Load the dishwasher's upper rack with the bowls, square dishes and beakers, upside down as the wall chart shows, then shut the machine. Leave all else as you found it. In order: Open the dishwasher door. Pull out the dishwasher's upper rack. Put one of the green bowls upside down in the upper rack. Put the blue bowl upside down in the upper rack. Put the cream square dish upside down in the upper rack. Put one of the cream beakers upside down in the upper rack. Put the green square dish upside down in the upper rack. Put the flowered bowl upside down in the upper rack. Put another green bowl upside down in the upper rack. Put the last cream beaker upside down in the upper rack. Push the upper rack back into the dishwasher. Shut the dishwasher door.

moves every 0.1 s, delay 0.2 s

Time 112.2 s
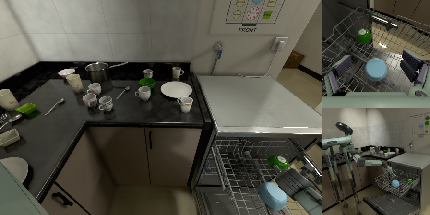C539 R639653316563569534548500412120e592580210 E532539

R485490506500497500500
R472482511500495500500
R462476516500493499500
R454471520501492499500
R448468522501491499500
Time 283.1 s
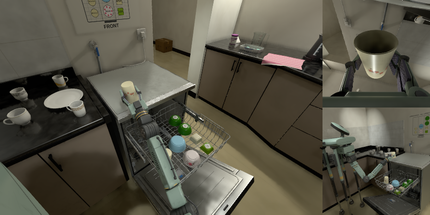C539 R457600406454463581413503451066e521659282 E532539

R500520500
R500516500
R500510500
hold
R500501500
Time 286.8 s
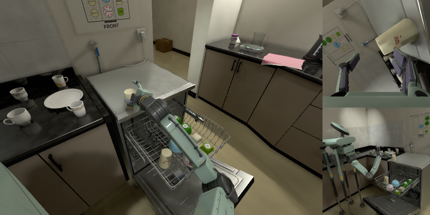C539 R462590396449527581485590460086e554626304 E532539

R498493503501485455500e507422528
R497495504499479459500e498433521
R495499506496473462500
R495500506494469464500
R495501506493467464500
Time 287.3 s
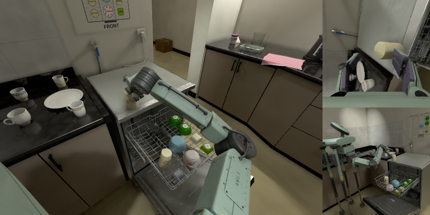C539 R461588398461563568564571471086e557588318 E532539

R495501506493466465500
R495501507493467466500
R496501506493471469500
R497500504495477475500
R498500503497484482500
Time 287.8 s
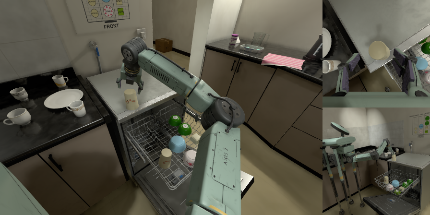C539 R459588401479590538597516515086e539566327 E532539

R500500502498491490500
R500500501499496496500
hold
hold
R499505502
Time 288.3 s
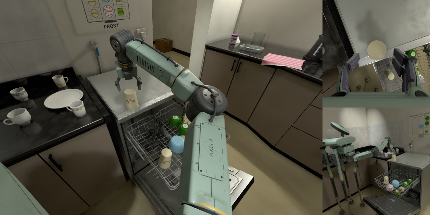C539 R458588402489594532595500531086e531561328 E532539

R499510505
R498517507
R497522508
R497525509e498510502
R497525508
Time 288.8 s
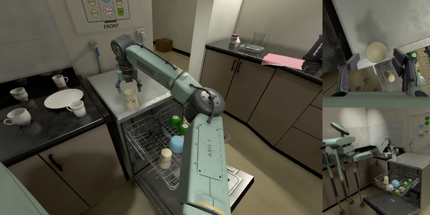C539 R458595405489594532595500531086e530565329 E532539

R498521505
R499516503501500500476
R500509502
R500505502500500500500
hold
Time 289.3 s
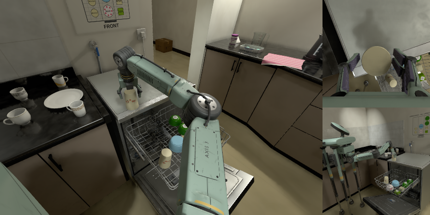C539 R457604408489594533595500531079e529569330 E532539

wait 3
R500500500500500500496
hold
hold
R500499500
R500496500
R500491500
R500485499
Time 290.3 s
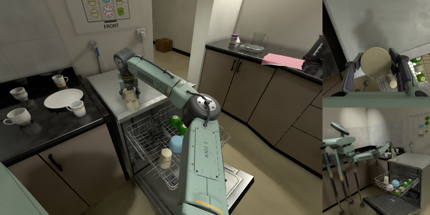C539 R457605408489594532595500531065e529569330 E532539

R499482499
R500484500
R500488500
R500494500
R500498500
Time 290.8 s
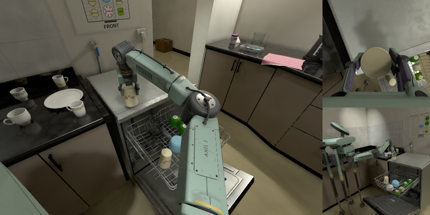C539 R457597408489594532595500531065e528565330 E532539

hold
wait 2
R505500495
R511501488e519500495
R520501478499499501500e532502491
R527502470499498502500e540505488
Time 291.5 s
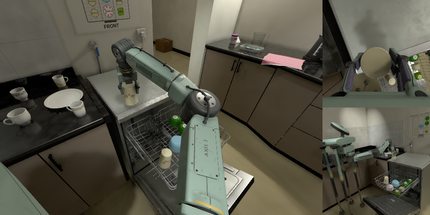C539 R458596406489594533595500531065e531565329 E532539

R533503463498497502500e548508482
R537503458498497501500
R539503456498497501500
R538504457498498502500
R537509459497498502500e543514470
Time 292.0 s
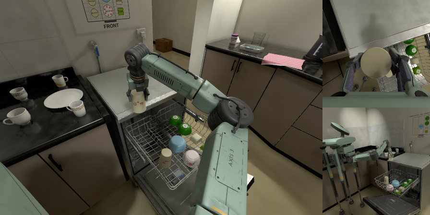C539 R474597388486594532594502535065e556570319 E532539

R536515462497497501500
R534524466498497501500
R533532470498497502500
R532538473498497502500
R531541474498497501500e527531461
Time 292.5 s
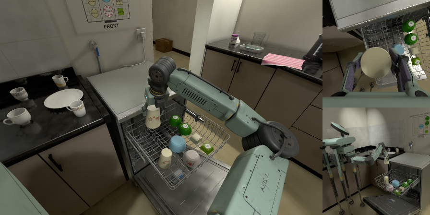C539 R493606368481594529592506539065e576582302 E532539

R530542474498497501500e523530459
R531542474498497502500e520531456
R530541475498497502500
R530541475498498501500
R527542477498498501500
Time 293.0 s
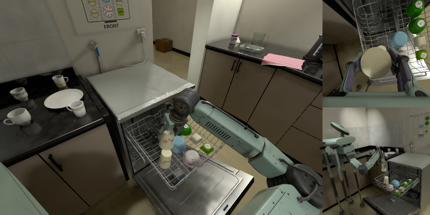C539 R511630353476594525589511544065e588599279 E532539

R523543480499498501500
R517546486499498501500
R511546491e498520474
R506547496
R502545499
